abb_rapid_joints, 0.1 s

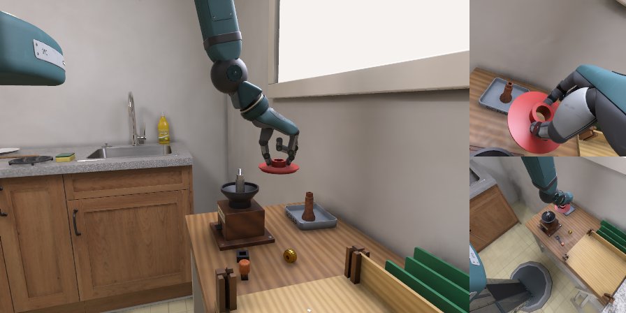R joints 3 54 113 -28 25, 602 4 1053, 11 25 -96, 93 -38 1, 18, tips 15 24 124, 15 69 125, 7 45 63. Torso joints 936. Base. Camera 271 -562 1189, 35 92 -19, 93 -36 -1
MoveAbsJ [2.5,54.4,113.5,-28.2,25.0], vmax, fine, tool0;
g_MoveTo 17.6;
Set_thumb [15.3,24.1,124.2];
Set_index [15.2,68.6,125.2];
Set_middle [6.6,44.9,62.9];
Set_torso [936.1];
Set_base [0.0,0.0,0.0];

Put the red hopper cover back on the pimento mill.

MoveAbsJ [-0.9,49.3,122.5,-31.6,25.4], vmax, fine, tool0;
g_MoveTo 2.7;
Set_thumb [16.3,36.3,121.3];
Set_index [16.8,56.3,122.2];
Set_middle [6.6,44.4,63.3];
Set_base [-0.1,0.0,0.0];
